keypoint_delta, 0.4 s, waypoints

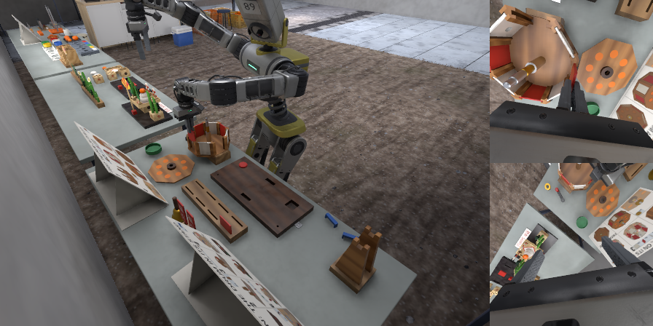R -421 328 1149, 0 100 0, 9 0 -100, 110. L -256 634 1024, -1 100 1, -77 0 -64, 4. Base. Camera 800, -1 63 78, 100 1 0

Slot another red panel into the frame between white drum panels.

R500500500 L500536500503499503496499497 B500500500
